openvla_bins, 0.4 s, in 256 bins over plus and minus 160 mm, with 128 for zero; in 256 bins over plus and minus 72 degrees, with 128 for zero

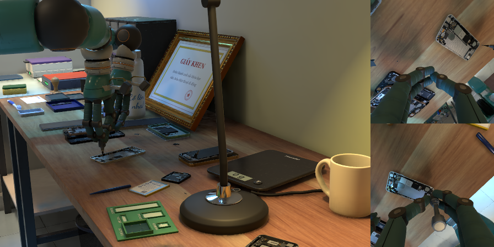R -194 27 1203, 3 97 25, -38 24 -90, 4, tips 0 -11 145, 12 9 146, -12 12 146. L -194 3 1367, -18 98 1, -34 -5 -94, 0, tips 0 4 144, 12 -4 146, -12 -5 146. Base. Camera 391, -2 -97 -25

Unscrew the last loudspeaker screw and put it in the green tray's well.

127 128 127 130 199 146 0 128 131 127 128 127 128 128 127 127 128 128 128 128 128 128 0 128 128 128 128 128 128 128 128 128 128 128 128
